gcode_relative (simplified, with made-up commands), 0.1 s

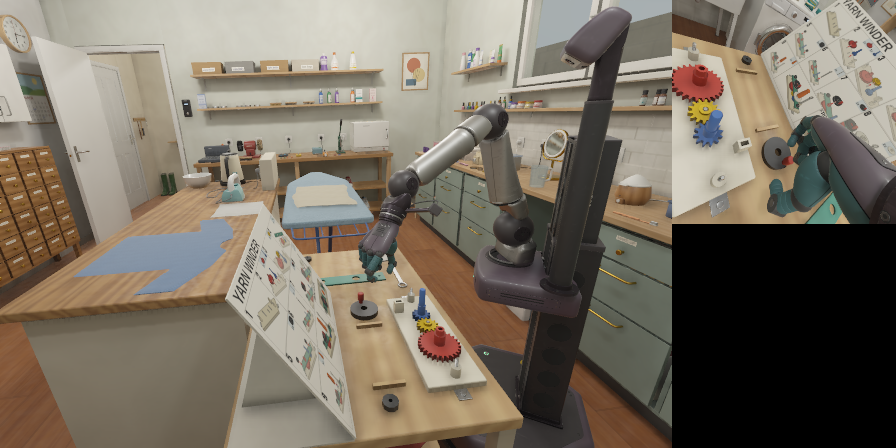R 352 441 80, 1 -1 -100, 26 97 0, 31, tips 16 14 112, 16 78 108, 6 43 74, -10 40 66, -21 39 59. Base. Camera 132 1104 469, 43 -84 -33, -90 -44 -4

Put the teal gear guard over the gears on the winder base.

G91 G1 X18.1 Y-9.7 Z-3.9 A-0.2 B0.0 C6.3 S33.2
M100 (thumb) 0.6 -1.4 -1.2
M100 (index) -0.1 1.7 0.5
